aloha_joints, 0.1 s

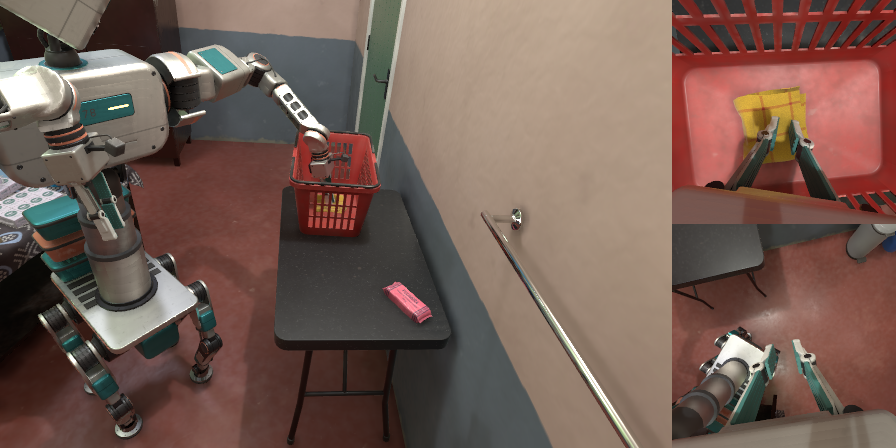R joints 114 36 -87 124 -109 105 11, 425 -120 369, 18 10 -98, 69 -72 6, 30. L joints 94 108 -122 106 -124 56 18, 328 699 34, 24 12 -96, 44 -90 0, 19. Torso joints 294. Camera 1175 -363 896, -49 65 -58, 75 65 9
[1.633, 1.879, -2.128, 1.854, -2.170, 0.985, 0.310, 0.13, 1.997, 0.637, -1.524, 2.160, -1.900, 1.841, 0.186, 0.21, 0.294]

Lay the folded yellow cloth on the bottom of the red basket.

[1.633, 1.872, -2.137, 1.847, -2.167, 0.974, 0.316, 0.13, 1.997, 0.637, -1.523, 2.161, -1.900, 1.841, 0.187, 0.21, 0.294]
